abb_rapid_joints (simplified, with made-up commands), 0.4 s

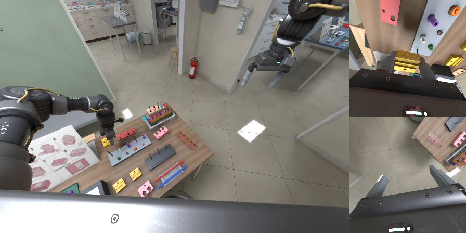R joints 126 34 -121 87 -84 30 136, 560 -337 1315, 0 0 -100, 0 100 0, 110. L joints 80 41 -120 84 -69 -6 -97, 461 436 933, -17 23 -96, -79 -61 -1, 59. Torso joints 931. Base. Camera 126 3 1621, 62 3 -78, 4 -100 0
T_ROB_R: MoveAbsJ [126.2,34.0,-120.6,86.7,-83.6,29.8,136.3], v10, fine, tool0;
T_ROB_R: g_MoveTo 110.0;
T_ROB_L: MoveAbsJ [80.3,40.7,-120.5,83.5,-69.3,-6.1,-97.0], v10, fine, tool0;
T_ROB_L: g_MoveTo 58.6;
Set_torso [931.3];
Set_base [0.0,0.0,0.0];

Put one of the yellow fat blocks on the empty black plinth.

T_ROB_R: MoveAbsJ [126.3,34.0,-120.6,86.7,-83.6,29.8,136.3], v10, fine, tool0;
T_ROB_L: MoveAbsJ [82.7,32.9,-121.1,101.0,-73.7,-15.3,-97.6], v300, fine, tool0;
T_ROB_L: g_MoveTo 48.0;
